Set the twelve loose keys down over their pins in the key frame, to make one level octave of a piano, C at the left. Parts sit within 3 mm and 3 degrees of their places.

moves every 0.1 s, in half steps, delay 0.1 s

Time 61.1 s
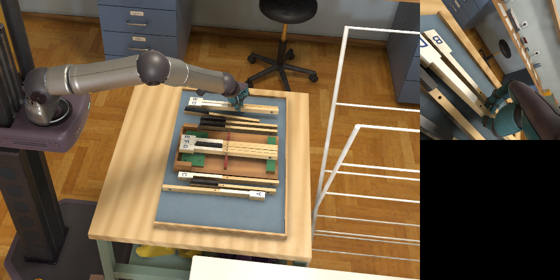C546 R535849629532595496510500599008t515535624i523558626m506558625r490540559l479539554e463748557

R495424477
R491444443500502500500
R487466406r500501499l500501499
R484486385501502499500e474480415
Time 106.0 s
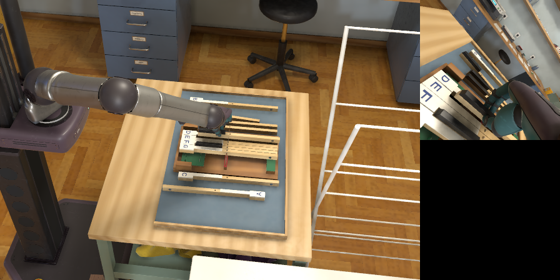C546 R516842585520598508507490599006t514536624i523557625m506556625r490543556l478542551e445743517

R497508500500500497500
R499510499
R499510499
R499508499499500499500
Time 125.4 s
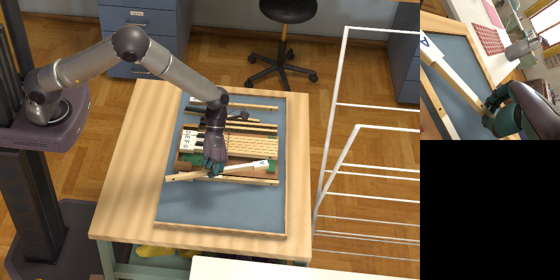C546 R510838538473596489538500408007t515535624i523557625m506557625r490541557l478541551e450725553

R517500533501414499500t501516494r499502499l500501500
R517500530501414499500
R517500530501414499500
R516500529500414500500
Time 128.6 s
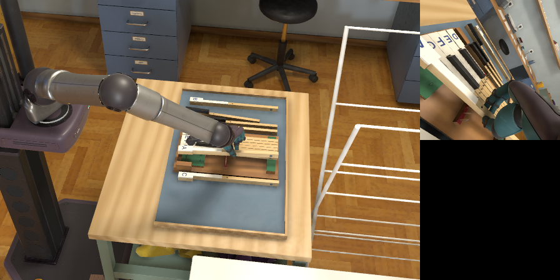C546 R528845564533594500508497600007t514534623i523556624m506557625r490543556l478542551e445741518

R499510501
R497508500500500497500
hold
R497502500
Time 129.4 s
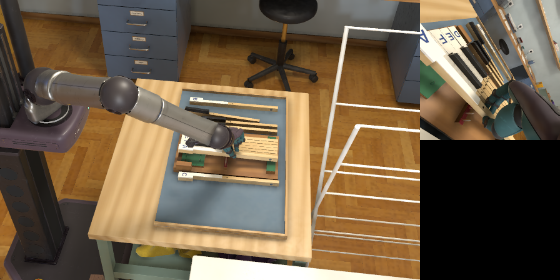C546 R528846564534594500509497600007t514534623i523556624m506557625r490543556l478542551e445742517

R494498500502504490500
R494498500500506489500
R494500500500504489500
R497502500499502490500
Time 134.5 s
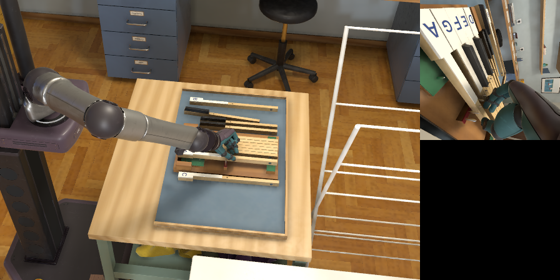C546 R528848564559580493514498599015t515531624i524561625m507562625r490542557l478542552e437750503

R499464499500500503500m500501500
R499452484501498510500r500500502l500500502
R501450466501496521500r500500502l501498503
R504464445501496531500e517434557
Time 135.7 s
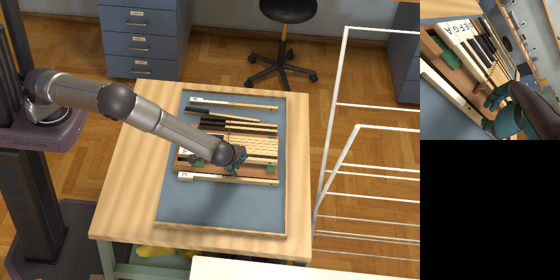C546 R528849546530595498508500600017t515531624i524563625m507563625r490540566l478540559e444745514

hold
hold
R500510500500502500500t501502500m500499500
R501520499t501507498i499498499m499497499r500501498l500500499
R501530499t500502500i499500500m500499500r500501500l500500501
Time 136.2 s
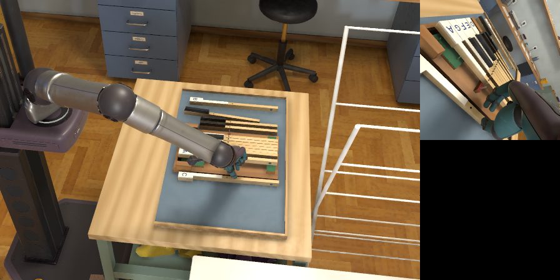C546 R528851546530595497509500600016t515532624i524562625m507563625r490540566l479539559e445746514

R501530499t500498501i500500501l500500501
R499522496m500501501r500500501
R498510491
R496502487t500499500
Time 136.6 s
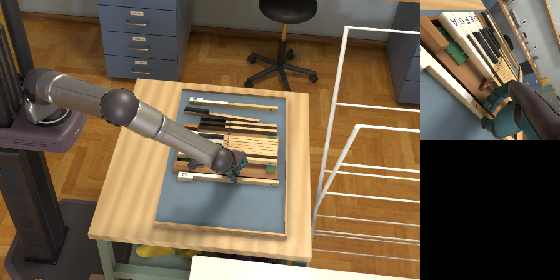C546 R529855545530595497509500600016t515532624i524562626m506562625r490541566l479539560e446750513

R496500487
R495500486
R496500487i500500499
R496498490
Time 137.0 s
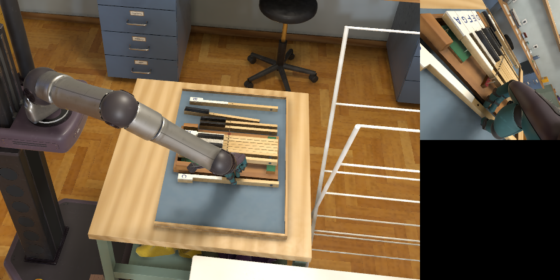C546 R528856543530595497509500600016t515531624i524563626m506562625r490541566l479539560e445750512

R499498496
R499498501
R498498504
R498502504
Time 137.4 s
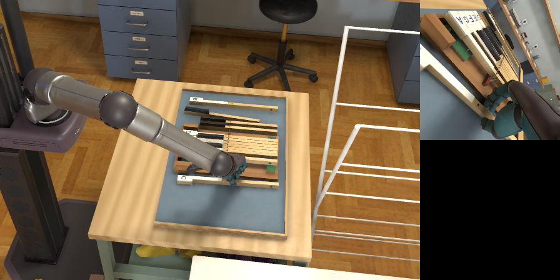C546 R528856542530595497509500600016t515531624i524563625m506562625r490541566l479539560e445750512

R498504504
R499510501
R499512501
R499510501
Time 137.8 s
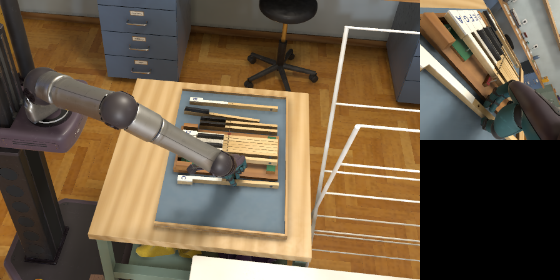C546 R528857542530595497509500600016t515531624i524563625m506562625r490541566l479539560e445751512

hold
hold
hold
Rt500505500i500496500m500495500
hold
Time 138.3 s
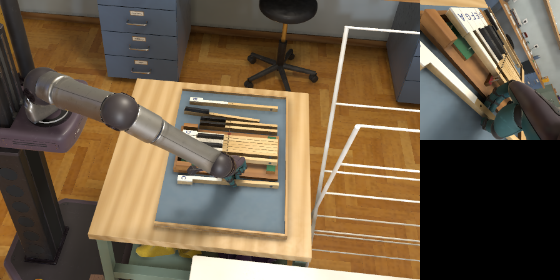C546 R528858543530595497509500600016t515531624i524563625m506562625r490541566l479539560e446752512

Rt500505500m500495500
Rt500500499i500496501m500500499
R499500499t500502499i500501500m500498499
Rt501509498i499497499m500495498r500500499l500500499
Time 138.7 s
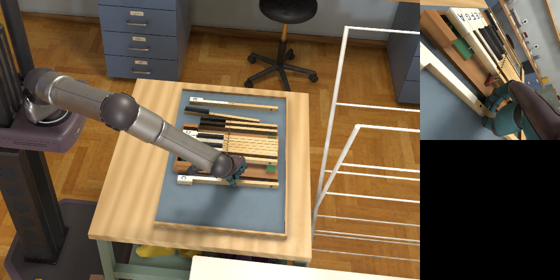C546 R528858543530595497509500600011t515533625i524559626m506560626r490541566l479539560e446752512

Rt501516495i499495497m500492497r500500497l501500497
Rt502520493i498492497m499490496
R497496500r500500497
R499482501i499492497m499489495r500500497l501500497
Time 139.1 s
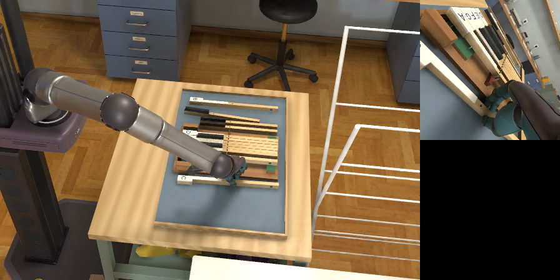C546 R528858542530595497509500600008t515536624i523559625m506559626r490540564l479539557e446752512

R499466501t502517494
R499440501i499491497m500490496r500500497
R499422501r500500497l500500498
R498410510
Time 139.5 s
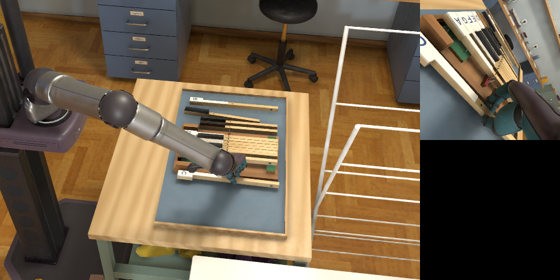C546 R528852542531595497509500600008t516536624i524559625m506558626r490540561l479539555e444746513

R500412524r500501497l500500498
R502438564500502500500
R504468602
R506492630500504500500t500518493r500501499l500501499
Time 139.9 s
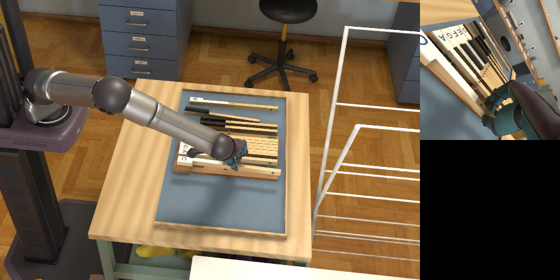C546 R529839549531595497510500599008t516536624i523559625m506558626r490541558l479539552e442737517

R507502640
R507504643499504499500e537488570
R505504642500504497500t501517494r499501499l500501499e536490575
R506504633e535494574
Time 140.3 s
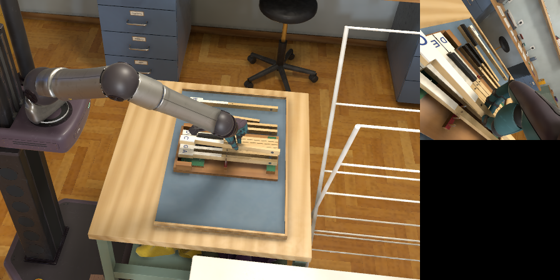C546 R530839573531595496512500599008t515536624i523559625m506558626r490542557l478540552e448735529

R505506618e531500566
R503510586500502500500e526508549
R501516554e520514531
R499514525e512514513
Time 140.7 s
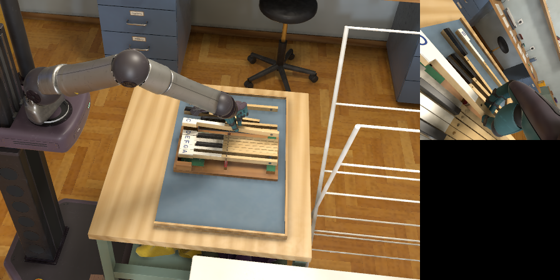C546 R531841592531595495514500599008t515536624i523559625m506558626r490542556l478541551e453735538

R498506510e505508506
hold
R497498500500500497500
R499498499
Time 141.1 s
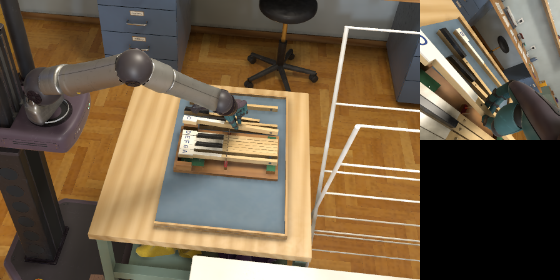C546 R531842594531595495514500599008t515536624i523559625m506558626r490542556l478541551e453736539

hold
hold
R499500499501498499500
R499502499502494496500
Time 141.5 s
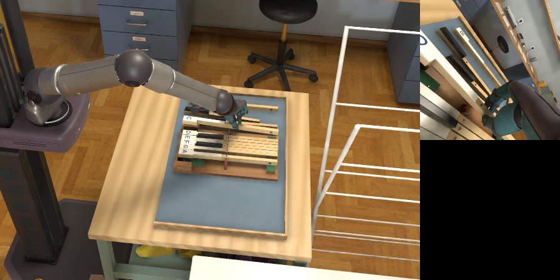C546 R532842594532595495514500599008t515536624i523559625m506558626r490542556l478541551e453736538

R499504499502492493500
R499504499503490492500
R499506499
R497508497502496496500
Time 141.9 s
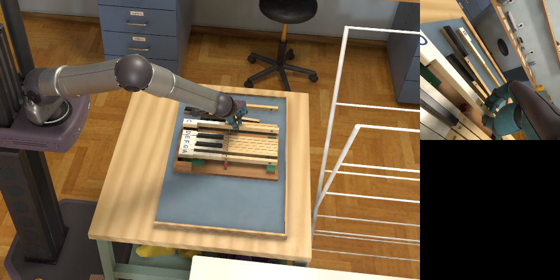C546 R532844594536593498509498600008t515536624i523559625m506558626r490542556l478541551e453739535

R499508499
R497508500
R497508500t500517494m499490495r500501499l500501500
R497508500
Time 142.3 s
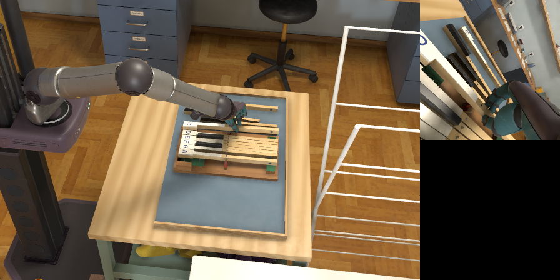C546 R532845594537593499508498600008t515536624i523559625m506558626r490542556l478541551e454741534

R499506499499500499500
hold
hold
hold
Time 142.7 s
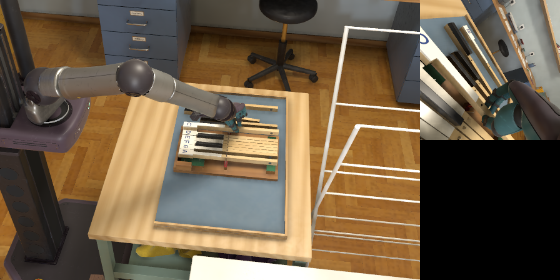C546 R532846594537593498508499600008t515536624i523559625m506558626r490543556l478542551e454741534

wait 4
R499500499499498499500
R499504499499496499500
R499506499
R499508499
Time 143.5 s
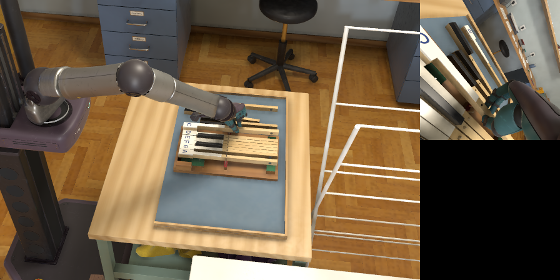C546 R532847594537593498506499600008t515536624i523559625m506558626r490543556l478542551e454742534

R499508499
R499508499
R499508499
R497508500
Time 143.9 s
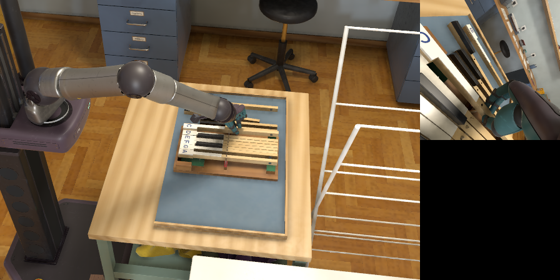C546 R532849594537593498506499600008t515536624i523559625m506558626r490543556l478542551e455743534

Rt499517494
hold
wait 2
Rt499509498i499496499m500495498
R499498499t501500500i500499500m500499500
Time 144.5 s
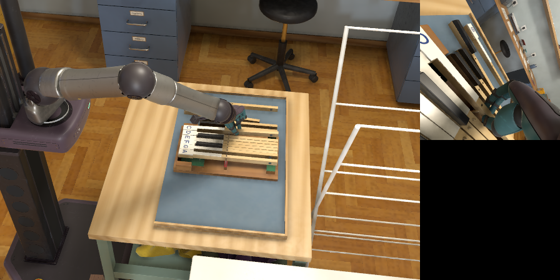C546 R532849594537593498506499600008t515536624i523559625m506558626r490543556l478542551e455744534

Rt500498500i500502500m500502500
Rt500496500i500504500m500504500
hold
hold
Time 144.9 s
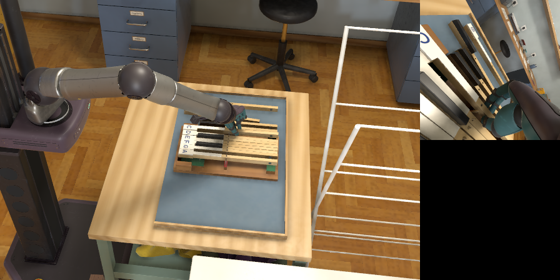C546 R532849594537593498506499600013t516533624i523562625m506561626r490543556l478542551e455744534

Rt499497500i500499500
R499498499
R499490499t499496500
R499476499
R498456504
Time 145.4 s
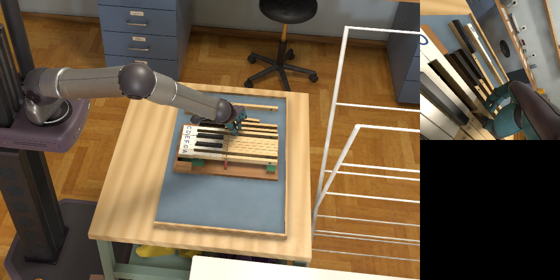C546 R532849594538593498506499600015t515532624i523562625m506563626r490543556l478542551e455743534

R499440517t500499500i500501500m500501499r500498502l501499502
R502442547t500501500r500499504l500499503
R505464582500502503500r500497505l501498506
R508486612500504506500r500499506l500499503
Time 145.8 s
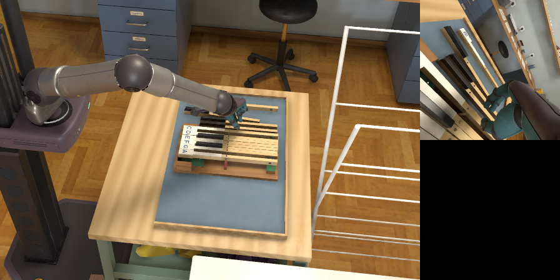C546 R532840599538593498506499600018t515530624i523562625m506563625r490542558l478541553e454736540

R510498626l501498504
R509502631498504504500r500500504l501499503
R507504629498502504500e521512614
R508514618498502504500r500500502e519522607
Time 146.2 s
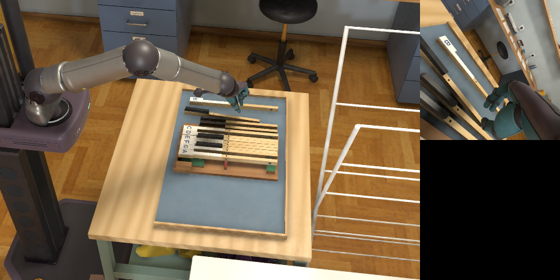C546 R534840620534594497509500600017t515531624i523563625m506564625r490540564l479539558e458737558

R506534598500502503500l500500501e520538590
R503548571r500500501
R501550543
R499538520
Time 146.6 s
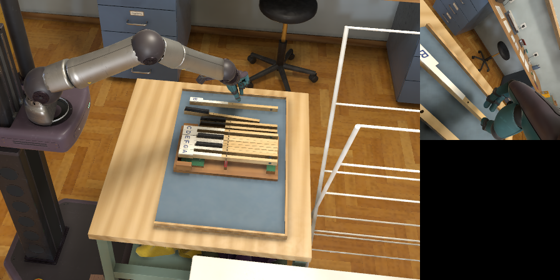C546 R535846637532595496510501600017t515531624i523563625m506564625r490540566l478539559e461744571

hold
hold
hold
hold
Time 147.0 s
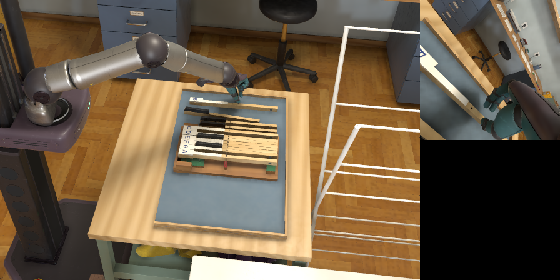C546 R535850638532595496510501600017t515531624i523563625m506564625r490540566l478539559e462746571

R503506497t500499500i500501500
R506516497503502500500
R506526497
R502532496
